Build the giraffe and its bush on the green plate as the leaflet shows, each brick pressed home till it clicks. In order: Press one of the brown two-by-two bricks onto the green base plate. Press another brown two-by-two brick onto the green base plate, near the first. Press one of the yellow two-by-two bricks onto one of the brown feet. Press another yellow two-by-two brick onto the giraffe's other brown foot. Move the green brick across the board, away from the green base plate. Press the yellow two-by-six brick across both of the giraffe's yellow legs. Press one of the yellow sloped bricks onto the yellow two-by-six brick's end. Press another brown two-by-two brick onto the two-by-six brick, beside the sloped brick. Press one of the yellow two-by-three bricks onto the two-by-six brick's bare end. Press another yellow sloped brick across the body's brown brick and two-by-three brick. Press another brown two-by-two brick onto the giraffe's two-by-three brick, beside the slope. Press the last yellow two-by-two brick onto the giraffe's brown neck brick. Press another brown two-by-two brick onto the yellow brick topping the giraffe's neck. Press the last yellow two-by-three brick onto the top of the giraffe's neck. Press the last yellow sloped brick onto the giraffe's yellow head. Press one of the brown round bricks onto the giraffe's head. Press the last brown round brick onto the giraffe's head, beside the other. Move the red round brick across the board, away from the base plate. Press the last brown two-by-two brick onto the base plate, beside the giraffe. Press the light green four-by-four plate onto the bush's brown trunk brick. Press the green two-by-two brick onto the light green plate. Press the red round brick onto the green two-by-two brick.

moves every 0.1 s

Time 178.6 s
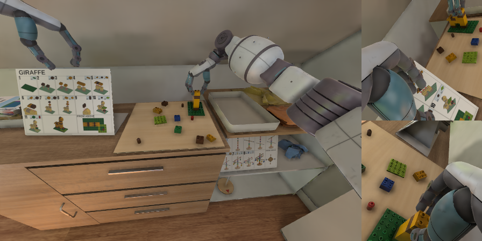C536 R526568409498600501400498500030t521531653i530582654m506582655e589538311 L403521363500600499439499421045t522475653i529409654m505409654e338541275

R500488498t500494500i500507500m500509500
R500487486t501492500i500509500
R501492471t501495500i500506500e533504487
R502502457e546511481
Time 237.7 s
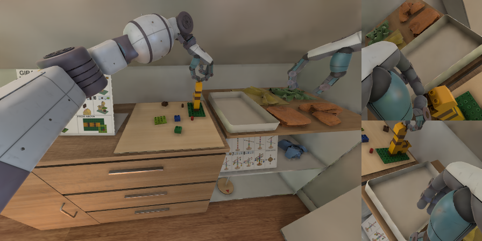C536 R613541353500600499446500584045t521525653i530590654m506590654e661539239 L530553412495600502400495502000t525455633i528433636m508444579e430525339

L500506500
L500507501
L500508501
hold
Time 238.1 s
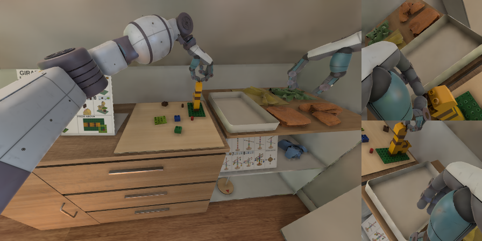C536 R613541353500600499446500584045t521525653i530590654m506590654e661539239 L530553412496600502400496502000t525456633i528433635m508444579e430525339

L500500501
hold
L500501500
hold
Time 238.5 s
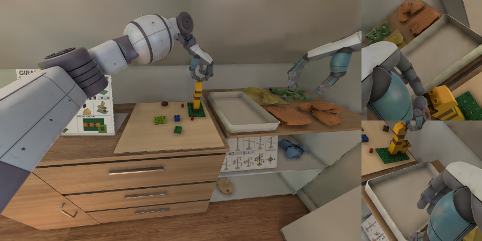C536 R613541353500600499446500584045t521525653i530590654m506590654e661539239 L530553412495600502400495502000t525455633i528433636m508444579e430525339

hold
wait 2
L499499500
L499497500
L500495499
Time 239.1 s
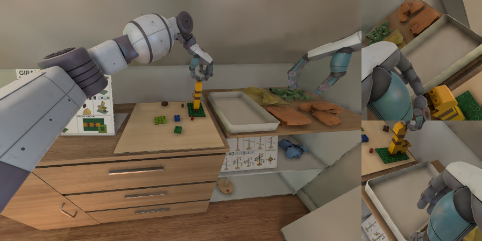C536 R613541353500600499446500584045t521525653i530590654m506590654e661539238 L529553412495600502400495502000t525455633i528433636m508444579e430525339

L500494499499500501500
L500496498t500495498i500505497
L500500497500500500500
L500503498
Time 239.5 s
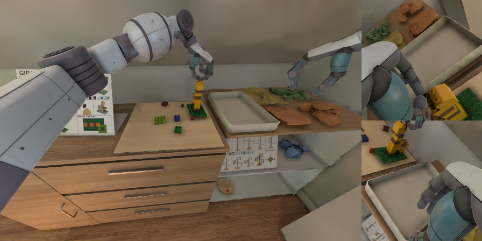C536 R613541353500600499446500584045t521525653i530590654m506590654e661539239 L529552411495600502400495502000t525455633i527433636m508444579e430524339

hold
L501501500
hold
hold
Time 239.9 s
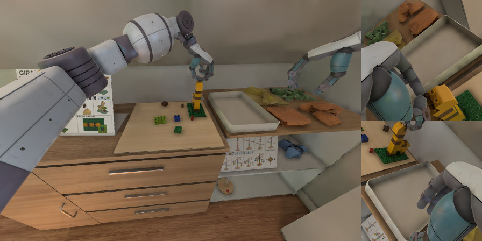C536 R613541353500600499446500584045t521525653i530590654m506590654e661539239 L530552411495600502400495502000t525455633i527433636m508444579e430525339

L499500500
L498500500
hold
L500500500
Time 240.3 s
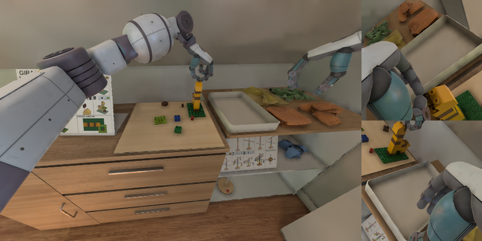C536 R613541353500600499446500584045t521525653i530590654m506590654e661539239 L529552411495600502400495502000t525455633i527433636m508444579e429525339

L501501500
L501503500
L500504500
L500505500
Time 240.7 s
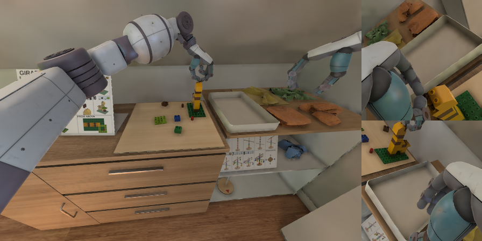C536 R613541353500600499446500584045t521525653i530590654m506590654e661539239 L529553411495600502400495502000t524455634i527433636m508444579e429525339

L500506501
L500507500
L500507500
L500501501
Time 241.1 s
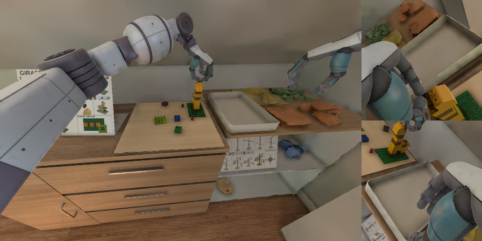C536 R613541353500600499446500584045t521525653i530590654m506590654e661539239 L530553411495600502400495502000t524455634i528434635m508444579e429526339

hold
L500501500
hold
hold
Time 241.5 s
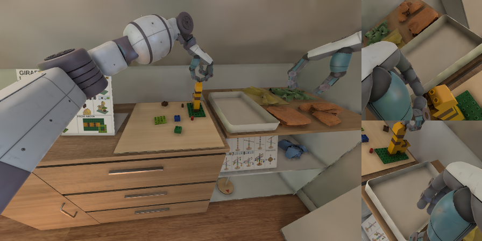C536 R613541353500600499446500584045t521525653i530590654m506590654e661539239 L529553411495600502400495502000t524456634i528434635m508444579e429526339

hold
Lt501495497
Lt500498499i500502500
Lt500501500i500499500
hold
Lt500501500
Lt500502500i500498500
Lt500503500i499497500
Lt500507500i499492500m500501502
Lt500507500i498489500m500501507
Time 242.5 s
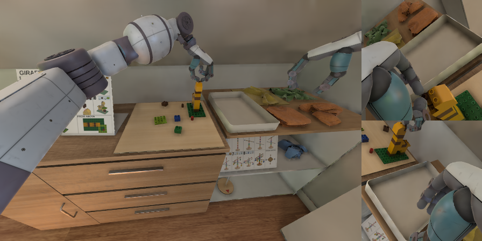C536 R613541353500600499446500584045t521525653i530590654m506590654e661539239 L529553411495600502400495502001t524459634i527430634m508444579e429526339

Lt500504500i498490501m500502509
Lt500499500i499497501m500501509
Lt500497500i500501501m500500507
Li500503500m500499505
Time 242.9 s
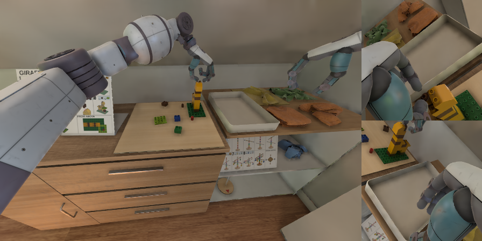C536 R613541353500600499446500584045t521525653i530590654m506590654e661539239 L529554411495600502400495502006t524461634i526422636m508446589e429526339

Lt500498500m500500503
L500499500m500500502
L499495498
L497491496
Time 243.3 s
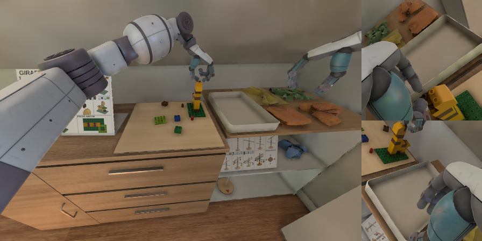C536 R613541353500600499446500584045t521525653i530590654m506590654e661539238 L529553411495600502400495502004t524460634i526424636m509446593e429525339

L497492496
hold
L499500500
hold
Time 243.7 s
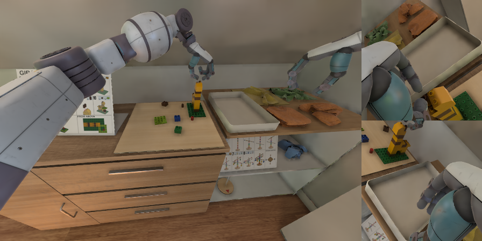C536 R613541353500600499446500584045t521525653i530590654m506590654e661539239 L529551410495600502400495502004t524459634i526424636m509446593e428525339

hold
hold
Lt500498500i500503500
Lt500495500i500505500
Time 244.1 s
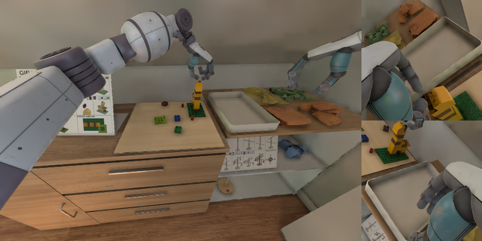C536 R613541353500600499446500584045t521525653i530590654m506590654e661539239 L528551410495600502400495502002t524459634i527425636m509446593e428525339

hold
Lt500496500i501505500
Lt500496500i501505500
Li501505500
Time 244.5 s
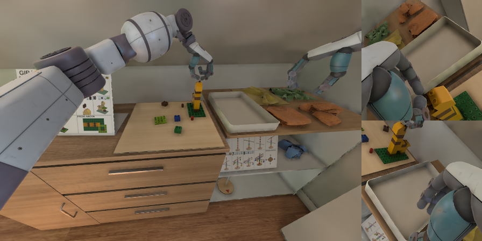C536 R613541353500600499446500584045t521525653i530590654m506590654e661539239 L528551410495600502400495502000t524453634i528432636m509446593e428525339

L500501500t500496500i500504500
L500503500t500496500
L500506500t501497498i501504498m500500499
L500507500t502492495i502509495m500500496
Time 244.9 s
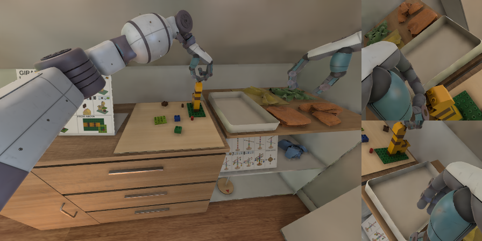C536 R613541353500600499446500584045t521525653i530590654m506590654e661539239 L528552410495600502400495502000t524451634i528434635m509446592e428525339

L500508500t501497498i501505498
L500508500t501494497i501506497m500500496
Lt502488494i502511494m500500496
L499506500t503483491i503516491m500500496
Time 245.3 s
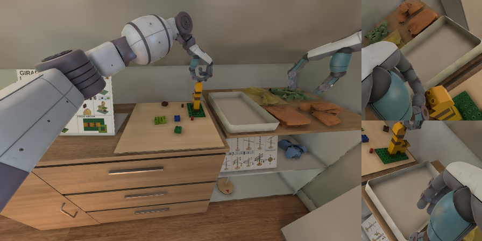C536 R613541353500600499446500584045t521525653i530590654m506590654e661539239 L529553410495600502400495502000t524450632i528436634m509446587e428526339

Lt503483491m500500496
Lm500500496
L500507500i503515491m500500496
Lm500500496
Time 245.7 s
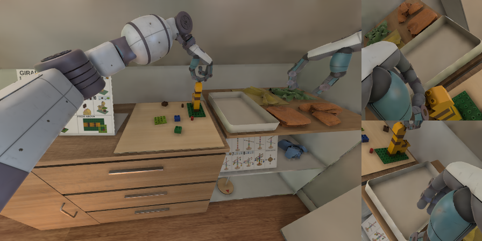C536 R613541353500600499446500584045t521525653i530590654m506590654e661539239 L529553409495600502400495502000t524450632i528436634m509446582e427526339

Lm500499497
Lm500499498
Lm500499498
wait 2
L500500501t503484491i503514491
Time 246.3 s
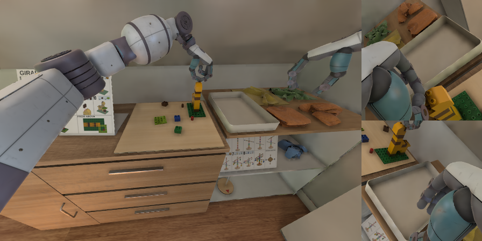C536 R613541353500600499446500584045t521525653i530590654m506590654e661539239 L529553409495600502400495502000t524450632i528436634m509444578e427526339

L499497501t502493495i501506496m500501504
L493490504500496500500t501505499i499492500m500499509
L486484506500491500500t501513501i498485501m500501513
L478486509500486499500
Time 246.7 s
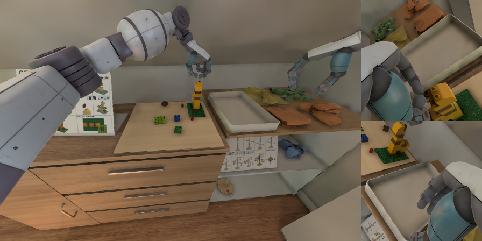C536 R613541353500600499446500584045t521525653i530590654m506590654e661539239 L525548411495600501400495494001t524457632i527426634m509445589e425524338

L474495512500483499500m500501505
L471503515500482499500m500500502e473496494
L473506514500483499500
L477513511500483499500
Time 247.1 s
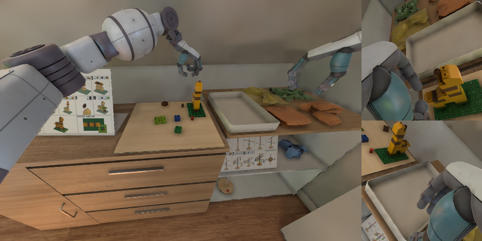C536 R613541353500600499446500584045t521525653i530590654m506590654e661539238 L513549417496600499405496468009t524463634i526421635m509446592e415523336

L482520508500482499500
L485527507501482499500
L488530506501482499500
L491531504501483500500e482506494
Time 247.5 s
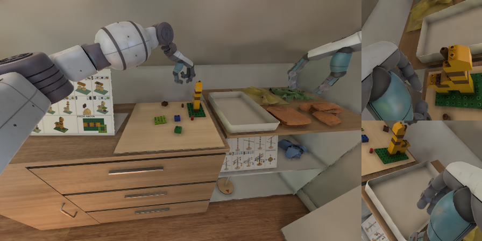C536 R613541353500600499446500584045t521525653i530590654m506590654e661539239 L508561420498600499417497445009t524463634i526421635m509446592e405527333

L493530503500483500500e486504495
L494529503501483499500e486506495
L493531503501482499500e488508496
L493531503501482499500e491506497
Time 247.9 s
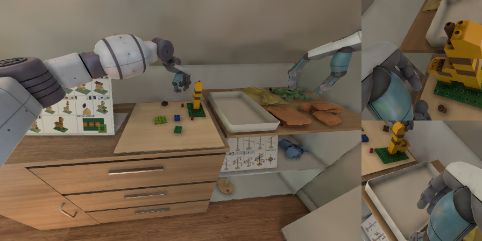C536 R613541353500600499446500584045t521525653i530590654m506590654e661539239 L505573421499600498434498425009t524463634i526421635m509446592e400530331

L493530503501482499500e492505497
L493531502501483500500e494507498
L495529502501485500500e498508500
L498518502501491500500e498504499
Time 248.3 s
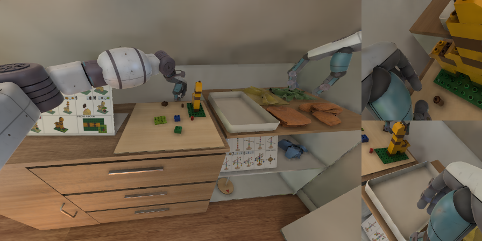C536 R613541353500600499446500584045t521525653i530590654m506590654e661539239 L502586422500600499453499412009t524463634i526421635m509446592e397532331

hold
hold
hold
L507505497
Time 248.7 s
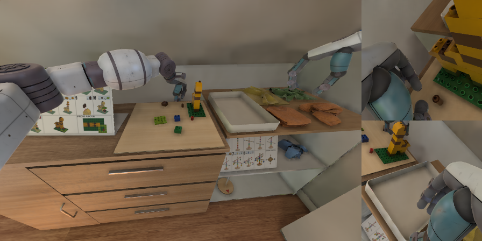C536 R613541353500600499446500584045t521525653i530590654m506590654e661539239 L503586422500600500454500411009t524463634i526421635m509446592e397532331

L512511495
L510516496
L504516499
L500511499
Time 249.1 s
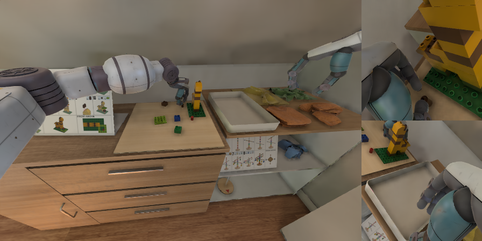C536 R613541353500600499446500584045t521525653i530590654m506590654e661539239 L506592421500600499453499412009t524463634i526421635m509446592e399535332

hold
L499500500
hold
Lt500496500i500502500
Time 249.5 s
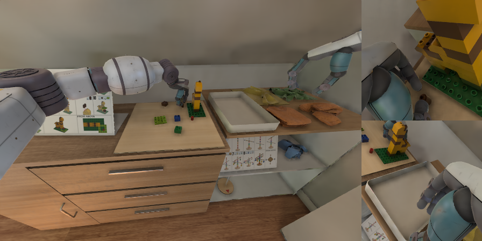C536 R613541353500600499446500584045t521525653i530590654m506590654e661539239 L506593421500600500453500412009t524463634i526421635m509446592e399536332

Lt500493500i501505500
hold
Li501505500
Li500505500
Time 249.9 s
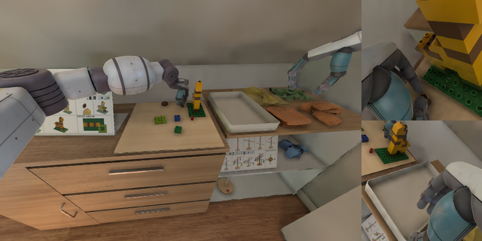C536 R613541353500600499446500584045t521525653i530590654m506590654e661539239 L506593421500600500453500412000t524456634i527427635m509446592e399536332

Lt500498499i500505500
Lt499497499i500505500
Lt500496500i501505500
Li501504500
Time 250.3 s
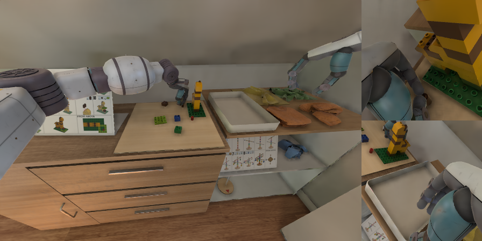C536 R613541353500600499446500584045t521525653i530590654m506590654e661539239 L506593421500600500453500412000t524454634i527432636m509446592e399536332

Lt500500499i500501499
Lt500498498i500503498m500500498
Lt501497497i501504497m500501496
Li501503498
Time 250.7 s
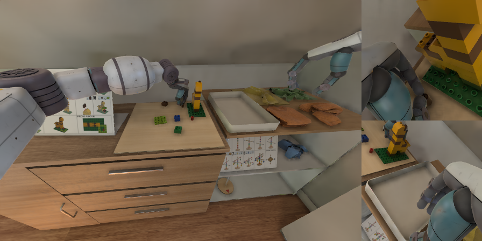C536 R613541353500600499446500584045t521525653i530590654m506590654e661539239 L506593421500600500453500412000t524455633i528432635m509446590e399536332

Lt501495498i501504498m500500496
Lm500500496
Lm500500496
Lm500500496
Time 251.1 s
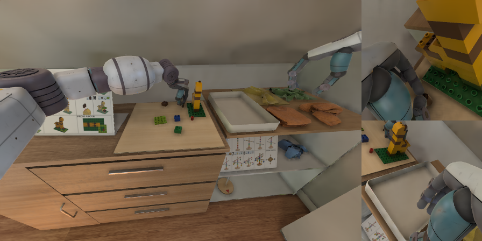C536 R613541353500600499446500584045t521525653i530590654m506590654e661539239 L506593421500600500453500412000t524454633i528432636m509446585e399536332

hold
Lt500496498m500500496
L500499500
L500496500
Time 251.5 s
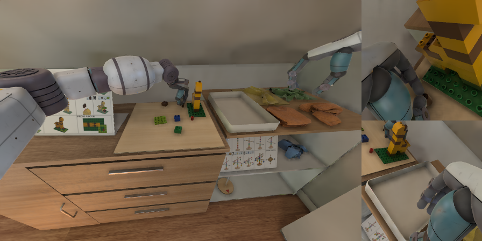C536 R613541353500600499446500584045t521525653i530590654m506590654e661539239 L506592421500600500453500412000t524454633i528432636m509446581e399536332

L500492500m500499498
L500489500
L500488500
L500487500e501491500
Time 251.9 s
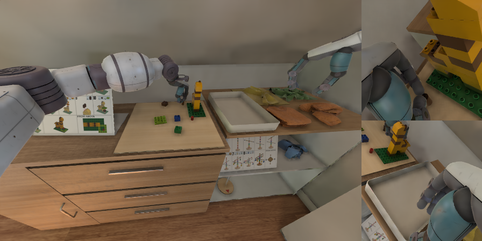C536 R613541353500600499446500584045t521525653i530590654m506590654e661539239 L506588421500600500453500412000t524454633i528432636m509445579e399534332

L501487500
L500491500
L500497500
hold
hold
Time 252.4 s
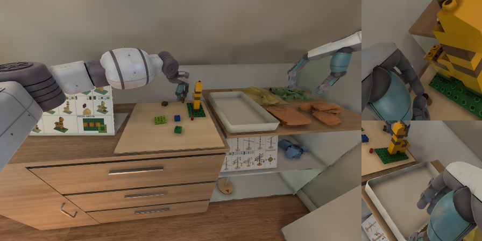C536 R613541353500600499446500584045t521525653i530590654m506590654e661539239 L506585421500600500453500412000t524454633i528432636m509445579e399532331

L504485497500503499500
L508469494500506497500
L511458492501508496500e498488498
L512458490500508496500e501486499
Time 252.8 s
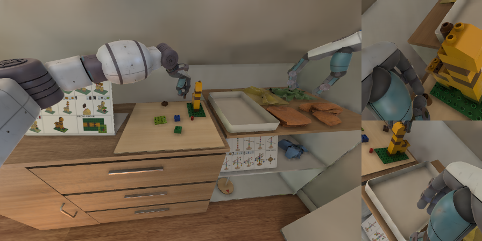C536 R613541353500600499446500584045t521525653i530590654m506590654e661539239 L509574419503600500447502415000t524454633i528432636m509445579e399529331

L513456490500509496500e503486500
L514456490499509496500e504488500
L514460490499509496500e504489500
L516461491499508496500
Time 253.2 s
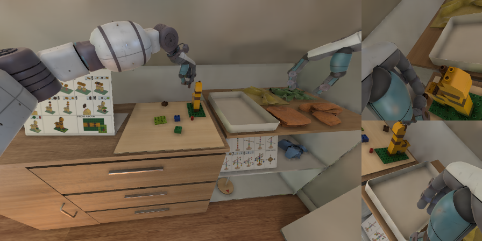C536 R613541353500600499446500584045t521525653i530590654m506590654e661539239 L515556414509600499437505423000t524454633i528432636m509445579e400523331

L518477492499506497500
L520492493500504498500
L513502496
hold
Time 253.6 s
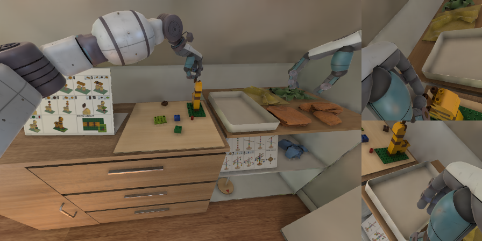C536 R613541353500600499446500584045t521525653i530590654m506590654e661538239 L522550411511599498432506427000t524454633i528432636m509445579e404522332

hold
hold
L500500500
L502501499
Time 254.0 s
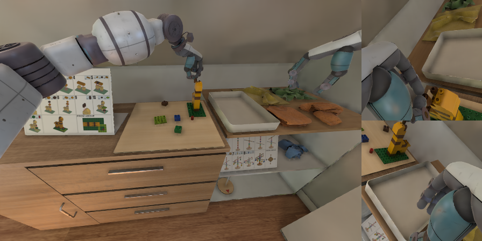C536 R613541353500600499446500584045t521525653i530590654m506590654e661538239 L522550411512599498432507427000t524454633i528432636m509445579e404522332

L503502497500500499500
L503503497
L502502497
L502502498
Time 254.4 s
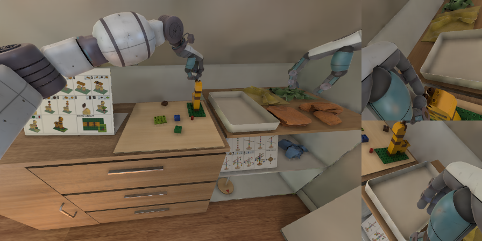C536 R613541353500600499446500584045t521525653i530590654m506590654e661538239 L523551410512599498432507427000t524454633i528432636m509445579e403522332

L501503499
L500503500
L500503500
L500503500
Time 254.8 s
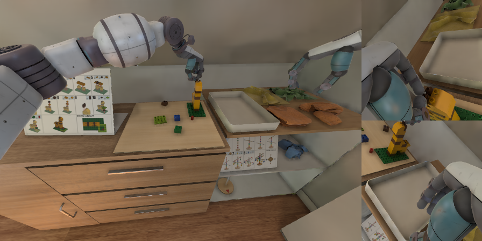C536 R613541353500600499446500584045t521525653i530590654m506590654e661538239 L523552410512599498432507427000t524454633i528432636m509445579e403523332

L500504500
L500506500
L500506501
L499505501
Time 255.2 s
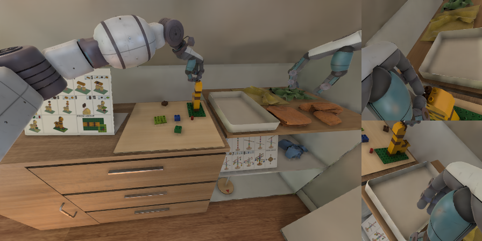C536 R613541353500600499446500584045t521525653i530590654m506590654e661539239 L523553410513599498432507427000t524454633i528432635m509445579e403524332

L500500500
hold
hold
hold
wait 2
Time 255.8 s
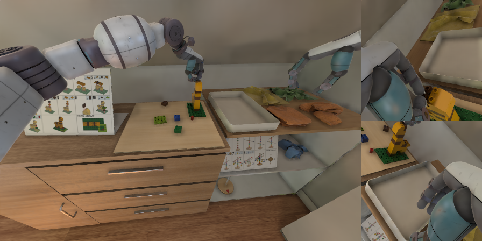C536 R613541353500600499446500584045t521525653i530590654m506590654e661538239 L523553410512599498432507427000t524455633i528432636m509445579e403524332

Lt501497499i500502499
Lt500499500i500501500
L499501500t500501500i500499500
hold
Lt500502500i500498500
Lt500502500i500498500
Lt500505500i499495500
Lt500510500i499491500m500501506
Lm500502509
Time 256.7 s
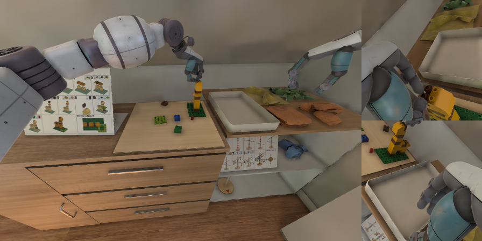C536 R613541353500600499446500584045t521525653i530590654m506590654e661538239 L523553410512599498432507427003t524460633i527426635m509445580e403524332

Lt500504500m500501509
Lt500499500i499498500m500499507
Lm500499505
hold
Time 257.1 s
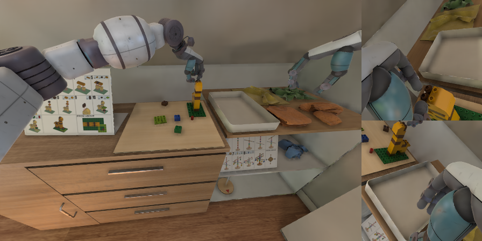C536 R613541353500600499446500584045t521525653i530590654m506590654e661538239 L523553410512599498432507427009t524463633i526421635m509446591e403524332

hold
hold
L501499500
L500496500
L500491500m500500501
